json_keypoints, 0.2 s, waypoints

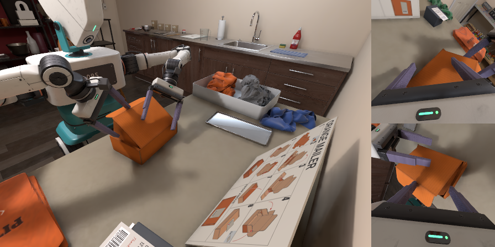R 369 -26 141, -8 54 -84, 41 -75 -52, 110. L 452 86 113, 35 -69 -63, -48 -71 51, 120. Base. Camera 891 -269 495, -53 63 -57, 75 66 2
{"right": {"points": [379.1, -90.4, 241.7, 342.6, 22.8, 174.9, 395.2, -74.6, 107.2]}, "left": {"points": [409.5, 168.9, 189.1, 418.2, 36.3, 148.6, 485.2, 136.0, 77.4]}, "base": [0.0, 0.0, 0.000]}

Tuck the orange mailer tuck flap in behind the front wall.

{"right": {"points": [371.7, -87.8, 258.1, 334.8, 25.6, 189.8, 389.0, -76.5, 122.3]}, "left": {"points": [399.8, 163.8, 178.0, 409.5, 30.5, 140.6, 478.9, 128.6, 69.5]}, "base": [0.1, 0.1, 0.000]}
